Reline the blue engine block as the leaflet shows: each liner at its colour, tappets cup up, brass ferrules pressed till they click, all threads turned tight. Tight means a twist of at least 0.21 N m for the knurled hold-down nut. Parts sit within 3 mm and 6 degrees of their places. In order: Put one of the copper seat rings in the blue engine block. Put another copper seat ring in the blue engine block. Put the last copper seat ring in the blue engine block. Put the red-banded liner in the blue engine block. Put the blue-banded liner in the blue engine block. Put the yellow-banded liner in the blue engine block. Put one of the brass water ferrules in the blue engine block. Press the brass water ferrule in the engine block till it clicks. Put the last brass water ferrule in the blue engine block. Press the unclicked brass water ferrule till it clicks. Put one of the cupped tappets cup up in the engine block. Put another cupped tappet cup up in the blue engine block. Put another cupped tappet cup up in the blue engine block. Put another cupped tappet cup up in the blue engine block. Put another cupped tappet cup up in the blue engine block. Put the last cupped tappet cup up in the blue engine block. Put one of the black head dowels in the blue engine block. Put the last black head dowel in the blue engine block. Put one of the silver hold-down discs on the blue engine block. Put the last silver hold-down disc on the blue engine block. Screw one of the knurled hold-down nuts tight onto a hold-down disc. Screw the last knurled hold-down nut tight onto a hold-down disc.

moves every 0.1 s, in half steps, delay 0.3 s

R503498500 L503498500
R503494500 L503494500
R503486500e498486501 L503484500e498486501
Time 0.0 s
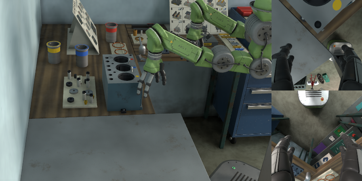C531 R589719721500600500440500420126t518426647i518574647m482574647r482426647e662681715 L531719627500600500560500580126t518574647i518426647m482426647r482574647e604681631

R503472500e500474500 L503470500e498474501
R503458500e498462501 L503458500e498462501
R503448500e497454500 L504448502e498452501
R503446500e497450500 L503444500e498448501
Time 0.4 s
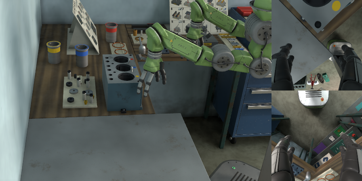C531 R589716721500600500440500420126t518426647i518574647m482574647r482426647e662678715 L531716627500600500560500580126t518574647i518426647m482426647r482574647e604678631

R503448500e498450501 L503448500e497450500
R503454500e500454500 L503454500e498456501
R503458500e500458500 L503456500e498458501
R506460500e500460500 L503456500e498460501
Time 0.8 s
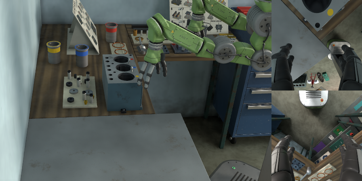C531 R589705721500600500440500420126t518426647i518574647m482574647r482426647e662667715 L531705627500600500560500580126t518574647i518426647m482426647r482574647e604667631

R504458502e498460501 L503456500e500460500
R503458500e498460501 L504458502e500460500
R503456500e497458500 L504458502e500458500
R503458500e500458500 L503458500e498460501
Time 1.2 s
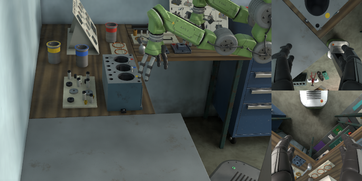C531 R589696721500600500440500420126t518426647i518574647m482574647r482426647e662658715 L531696627500600500560500580126t518574647i518426647m482426647r482574647e604658631

R503460500e498460501 L504458499e497460500
R504460499e498462501 L504458499e500462500
R504464499e500466500 L503464500e500466500
R504476502e501474502 L503476500e500476500
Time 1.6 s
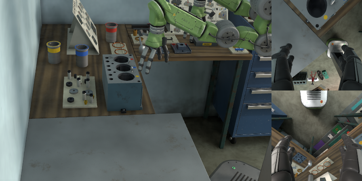C531 R589687721500600500440500420126t518426647i518574647m482574647r482426647e662649715 L531687627500600500560500580126t518574647i518426647m482426647r482574647e604649631

hold
hold
hold
hold
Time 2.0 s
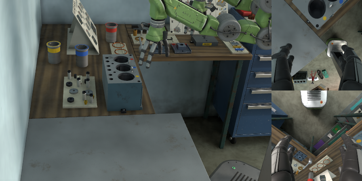C531 R589682721500600500440500420126t518426647i518574647m482574647r482426647e662644715 L531682627500600500560500580126t518574647i518426647m482426647r482574647e604644631

Re500500500 Le500498500
hold
hold
B501500501
B505498507
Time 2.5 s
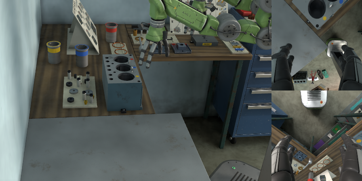C531 R589682721500600500440500420126t518426647i518574647m482574647r482426647e662644715 L531682627500600500560500580126t518574647i518426647m482426647r482574647e604644631

B512495516
B521491527
B529488538
B536485548
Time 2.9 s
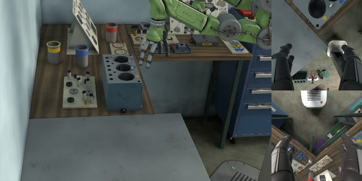C531 R588682721500600500441500419126t518426647i518574647m482574647r482426647e660644717 L531682625500600500559500581126t518574647i518426647m482426647r482574647e604644631

B542483555
B547482562
B551481568
B555480573
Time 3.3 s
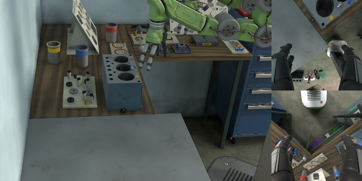C531 R574682721500600500451500413126t518426647i518574647m482574647r482426647e644644726 L529682619500600500549500587126t518574647i518426647m482426647r482574647e600644634

B557479576
B558479577
B558479576
B558479575
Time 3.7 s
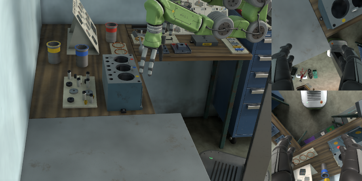C531 R551682716500600500470500405126t518426647i518574647m482574647r482426647e617644735 L527682608500600500530500595126t518574647i518426647m482426647r482574647e593644636

B554480571
B550481567
B545482560
B540484553
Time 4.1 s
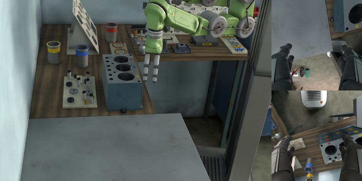C531 R526682706500600500492500400126t518426647i518574647m482574647r482426647e588644739 L527682595500600500508500600126t518574647i518426647m482426647r482574647e586644637

B533487544
B526490535
R506498500 B519492525
B510495514
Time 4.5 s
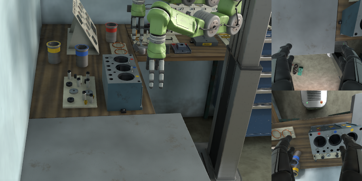C531 R510682695500600500509500400126t518426647i518574647m482574647r482426647e567644738 L529682585500600500491500600126t518574647i518426647m482426647r482574647e581644637

hold
hold
hold
hold
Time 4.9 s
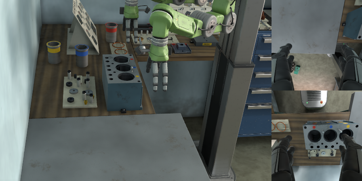C531 R504683689500600500515500401126t518426647i518574647m482574647r482426647e560644737 L531683581500600500485500599126t518574647i518426647m482426647r482574647e580644637

hold
hold
hold
hold
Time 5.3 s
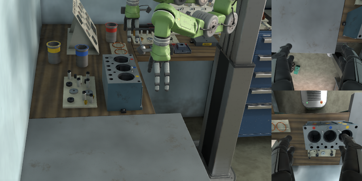C531 R505682690500600500515500401126t518426647i518574647m482574647r482426647e560644737 L532682582500600500485500599126t518574647i518426647m482426647r482574647e580644637

hold
R503502516500496500500t500502500i500498500m500498500r500502500
R499510533500490500500t500508500i500492500m500492500r500508500e503518513 L503498503e499498498
R494522555500484500500t500512500i500488500m500488500r500512500e501514510 Le497500497
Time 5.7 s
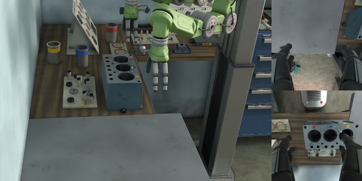C531 R504682690500600500515500401126t518426647i518574647m482574647r482426647e560644737 L531682582500600500485500599126t518574647i518426647m482426647r482574647e580644637

R490532574500478500500t500511500i500489500m500489500r500511500
R486538591498472501500t500508499i500489499m500489499r500511499e514544541 Le499498498
R485544600500468500500t500506500i500489500m500489500r500511500e514550541 Le500496500
R484546601500468500500t500505500i500489500m500489500r500511500e513538536
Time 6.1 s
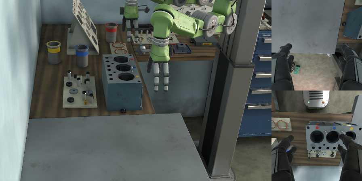C531 R503686697500600500523500403112t518436647i518564647m482564647r482436647e562648743 L531682582500600500485500599126t518574647i518426647m482426647r482574647e580644637

R481546601501468502500t500506500i500495500m500495500r500505500e511532535 Le499500498
R481548601503468500500t500507500i500496500m500496500r500504500e510528531
R479546599503468500500i500500499m500500499r500500499
R482548599501468502500t500505501i500484500m500484500r500516500
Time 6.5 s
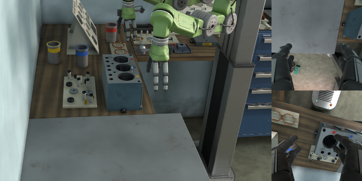C531 R499695718500600499545499411092t518444647i518552647m482552647r482448647e566657751 L531682582500600500485500599126t518574647i518426647m482426647r482574647e580644637

R482546599501468502500t500499500i500498500m500498500r500502500
R484546601501468502500t500501500i500498500m500498500r500502500
R484548601501468502500t500502500i500506500m500506500r500494500
R484548598501468502500t500503500
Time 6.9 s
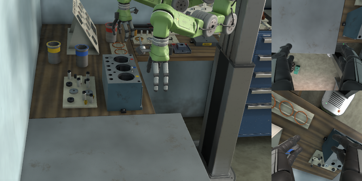C531 R495705738500600499565500424078t518450647i518544647m482544647r482456647e567661757 L531682582500600500485500599126t518574647i518426647m482426647r482574647e580644637

R484548598501466502500
R486548601501466502500m500501500
R488548600501468502500
R491550600501468502500
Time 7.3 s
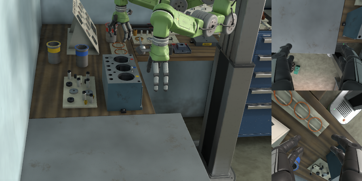C531 R490716759500600499581500442079t518452647i518548647m482548647r482453647e566665762 L531682582500600500485500599126t518574647i518426647m482426647r482574647e580644637

R494550600501468502500
R496548600501468502500
R499548598501468502500
R503544592501470502500
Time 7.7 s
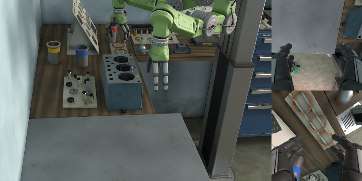C531 R488726780500600499593499463079t518452647i518548647m482548647r482452647e563667767 L531682582500600500485500599126t518574647i518426647m482426647r482574647e580644637

R505540583503474503500e485498529
R506530563503480503500
R508518540501486502500
R507508520
